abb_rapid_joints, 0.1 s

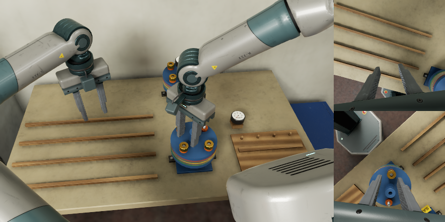R joints 139 3 -128 110 -43 52 127, 476 33 1019, 0 0 -100, 80 60 1, 42. L joints 115 49 -100 101 -72 96 -107, 586 298 1062, 0 0 -100, 36 -93 0, 50. Torso joints 640. Camera -33 176 1688, 68 -11 -73, -17 -99 -1
T_ROB_R: MoveAbsJ [139.2,2.5,-127.8,110.0,-43.1,51.8,126.6], vmax, fine, tool0;
T_ROB_R: g_MoveTo 42.5;
T_ROB_L: MoveAbsJ [115.1,48.6,-100.0,101.2,-72.2,95.6,-107.1], vmax, fine, tool0;
T_ROB_L: g_MoveTo 49.7;
Set_torso [639.7];

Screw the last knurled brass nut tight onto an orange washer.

T_ROB_R: MoveAbsJ [140.1,9.8,-125.9,113.5,-45.9,56.3,115.3], vmax, fine, tool0;
T_ROB_L: MoveAbsJ [115.1,48.6,-100.0,101.1,-72.2,95.6,-107.2], vmax, fine, tool0;
T_ROB_L: g_MoveTo 50.2;
